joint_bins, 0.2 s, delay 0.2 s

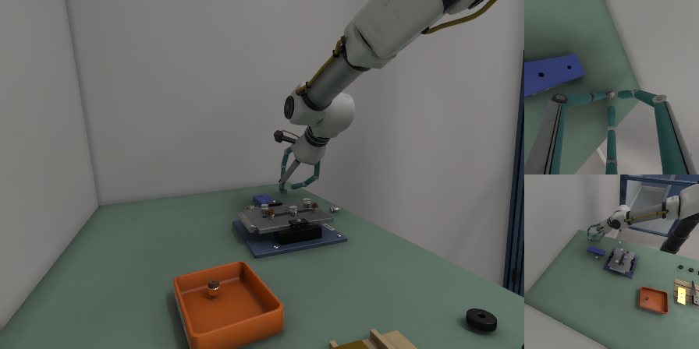R joints 69 -15 111 95 -57 -19 50, 358 -665 913, 6 -74 -67, -84 -40 37, 28, tips 0 -20 199, 18 10 199, -18 10 199. Torso joints 532. Base. Camera 723 140 1111, -34 -92 -19, -93 35 -6

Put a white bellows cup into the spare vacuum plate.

125 135 129 119 127 131 129 42 128 128 128 128 128 128 128 128 128 128 128 128 128
